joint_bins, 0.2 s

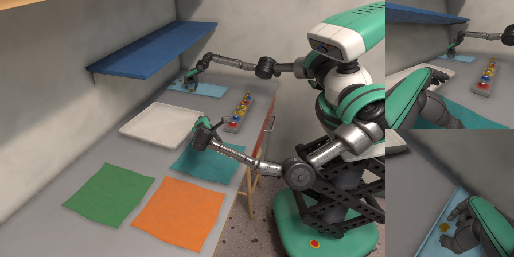R joints 78 42 -26 35 45 -60 -5, 701 -558 27, 1 1 -100, 96 -29 1, 19, tips 15 23 124, 15 70 126, 7 43 74, -10 40 66, -21 39 60. L joints 65 17 -23 68 96 -88 -27, 581 34 115, -40 -54 -74, -45 82 -35, 96, tips 15 12 123, 21 -106 124, 4 -106 125, -12 -107 122, -28 -104 102. Torso joints 152. Base. Camera 606 964 760, 5 -83 -56, -100 -3 -5

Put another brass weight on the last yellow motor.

128 127 128 125 128 130 127 50 128 128 128 128 128 128 128 128 128 128 128 128 128 128 128 128 128 128 128 128 128 128 255 128 128 128 128 128 128 128 128 128 128 128 128 128 128 128 128 128 128 128
